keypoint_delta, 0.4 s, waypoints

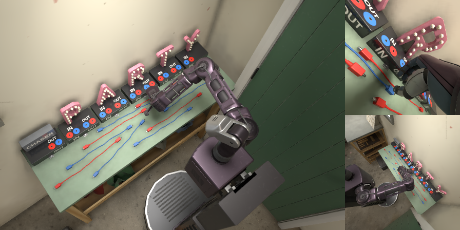R 53 1373 729, 25 94 24, -55 -7 83, 20, tips 12 23 104, 20 56 105, 5 56 105, -8 34 56, -18 33 50. Base. Camera 2285, 10 90 42, 99 -11 0

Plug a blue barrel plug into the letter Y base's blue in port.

R512523509505499497499499504t500499500i500500500m500500500r500500500l500500500
